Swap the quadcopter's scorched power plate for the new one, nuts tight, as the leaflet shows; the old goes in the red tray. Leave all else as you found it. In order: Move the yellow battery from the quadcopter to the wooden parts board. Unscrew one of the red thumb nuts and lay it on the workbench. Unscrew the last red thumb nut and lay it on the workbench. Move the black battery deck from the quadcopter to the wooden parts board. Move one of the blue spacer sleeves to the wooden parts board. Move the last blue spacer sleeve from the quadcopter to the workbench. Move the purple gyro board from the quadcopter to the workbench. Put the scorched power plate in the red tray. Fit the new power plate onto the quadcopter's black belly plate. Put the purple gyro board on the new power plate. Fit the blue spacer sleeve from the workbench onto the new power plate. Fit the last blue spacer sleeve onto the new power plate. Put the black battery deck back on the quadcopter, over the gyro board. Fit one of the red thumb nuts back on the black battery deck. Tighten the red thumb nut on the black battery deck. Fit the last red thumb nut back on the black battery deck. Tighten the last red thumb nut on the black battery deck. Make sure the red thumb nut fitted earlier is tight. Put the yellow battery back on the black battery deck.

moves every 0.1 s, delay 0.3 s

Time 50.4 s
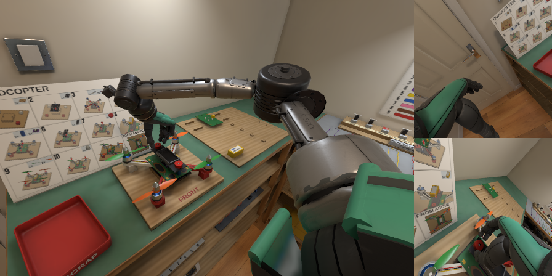C532 R467580374498600500556501583030t515524624i524569625m506569625r490540566l478539560e539521337 L384554243500600500571500429096t515512623i521394624m504394625r487393622l472396602e400547151 E454526

R501505500500514499500e487498496
Re495497498
hold
hold
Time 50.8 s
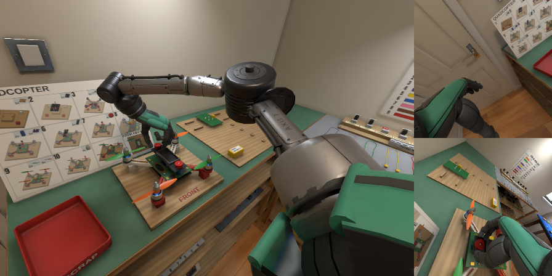C532 R467581374499600500591501541030t515524624i524569625m506569625r490540566l478539560e523522335 L384554243500600500571500429096t515512623i521394624m504394625r487393622l472396602e400547151 E454526

Rt500502500i500498500m500497500
Rt500505500i500495500m500495500
Rt500505500m500495500
Rt500505500i500495500m500495500
